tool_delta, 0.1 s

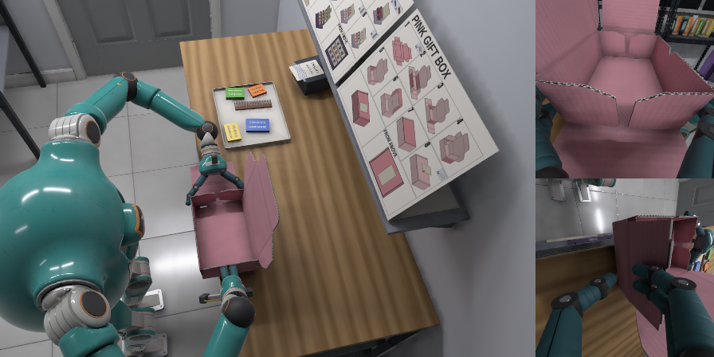R -27 1178 373, -12 82 57, -15 -58 80, 20, tips 0 -19 146, 12 18 147, -12 18 147. L -75 1259 660, 20 29 -94, -98 -2 -21, 126, tips 0 94 133, 12 -95 133, -12 -90 136. Base. Camera 2120, 6 86 51, 100 -7 0

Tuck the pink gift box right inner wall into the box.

R500501502499500500501t500500499i500501499m500500500 L500500500500500500500t500499501i500501500m500502501 B500500500
